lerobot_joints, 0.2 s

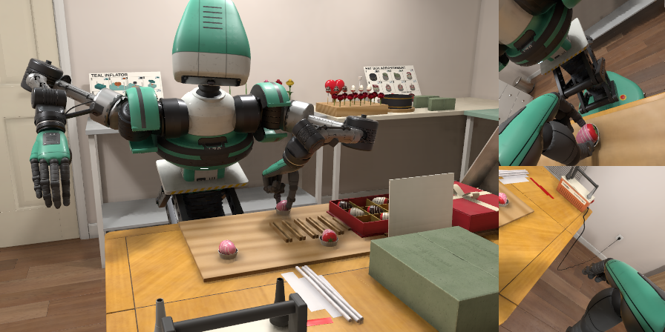R joints 68 128 -44 130 106 -47 15, 428 -415 134, 0 0 -100, 100 0 0, 96, tips 15 -12 123, 21 106 124, 4 106 125, -13 107 122, -28 104 102. L joints 97 42 -75 104 120 -105 -96, 420 115 43, 0 0 -100, 96 27 0, 14, tips 15 -26 125, 15 -67 126, 7 -43 71, -10 -40 63, -21 -39 57. Torso joints 100. Base. Camera 1442 -349 435, -91 33 -25, 34 94 -1
{"right_j1.pos": 67.9, "right_j2.pos": 127.6, "right_j3.pos": -44.0, "right_j4.pos": 130.1, "right_j5.pos": 106.2, "right_j6.pos": -46.6, "right_j7.pos": 14.9, "right_grip.pos": 100, "right_thumb_x.pos": 14.9, "right_thumb_y.pos": -12.0, "right_thumb_z.pos": 123.1, "right_index_x.pos": 21.1, "right_index_y.pos": 105.6, "right_index_z.pos": 124.2, "right_middle_x.pos": 3.9, "right_middle_y.pos": 106.3, "right_middle_z.pos": 125.3, "right_ring_x.pos": -12.5, "right_ring_y.pos": 106.7, "right_ring_z.pos": 121.6, "right_little_x.pos": -28.2, "right_little_y.pos": 104.4, "right_little_z.pos": 102.2, "left_j1.pos": 97.1, "left_j2.pos": 42.2, "left_j3.pos": -74.9, "left_j4.pos": 103.9, "left_j5.pos": 119.8, "left_j6.pos": -105.3, "left_j7.pos": -96.1, "left_grip.pos": 14, "left_thumb_x.pos": 15.0, "left_thumb_y.pos": -26.3, "left_thumb_z.pos": 124.8, "left_index_x.pos": 14.8, "left_index_y.pos": -66.5, "left_index_z.pos": 125.7, "left_middle_x.pos": 6.8, "left_middle_y.pos": -43.4, "left_middle_z.pos": 71.0, "left_ring_x.pos": -9.5, "left_ring_y.pos": -40.4, "left_ring_z.pos": 62.9, "left_little_x.pos": -20.7, "left_little_y.pos": -38.8, "left_little_z.pos": 57.0, "t1.pos": 100.3, "forward.pos": 0.0, "left.pos": 0.0, "turn_left.pos": 0.0}

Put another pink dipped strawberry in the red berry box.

{"right_j1.pos": 67.9, "right_j2.pos": 127.6, "right_j3.pos": -44.1, "right_j4.pos": 130.1, "right_j5.pos": 106.1, "right_j6.pos": -46.6, "right_j7.pos": 15.0, "right_grip.pos": 100, "right_thumb_x.pos": 14.9, "right_thumb_y.pos": -12.0, "right_thumb_z.pos": 123.1, "right_index_x.pos": 21.1, "right_index_y.pos": 105.6, "right_index_z.pos": 124.2, "right_middle_x.pos": 3.9, "right_middle_y.pos": 106.3, "right_middle_z.pos": 125.3, "right_ring_x.pos": -12.6, "right_ring_y.pos": 106.7, "right_ring_z.pos": 121.6, "right_little_x.pos": -28.2, "right_little_y.pos": 104.3, "right_little_z.pos": 102.2, "left_j1.pos": 99.4, "left_j2.pos": 42.7, "left_j3.pos": -73.8, "left_j4.pos": 103.2, "left_j5.pos": 122.6, "left_j6.pos": -106.1, "left_j7.pos": -93.5, "left_grip.pos": 0, "left_thumb_x.pos": 15.0, "left_thumb_y.pos": -36.1, "left_thumb_z.pos": 122.8, "left_index_x.pos": 16.0, "left_index_y.pos": -56.8, "left_index_z.pos": 124.1, "left_middle_x.pos": 6.8, "left_middle_y.pos": -43.4, "left_middle_z.pos": 68.6, "left_ring_x.pos": -9.5, "left_ring_y.pos": -40.5, "left_ring_z.pos": 60.6, "left_little_x.pos": -20.2, "left_little_y.pos": -39.9, "left_little_z.pos": 54.7, "t1.pos": 100.8, "forward.pos": 0.1, "left.pos": 0.0, "turn_left.pos": 0.0}
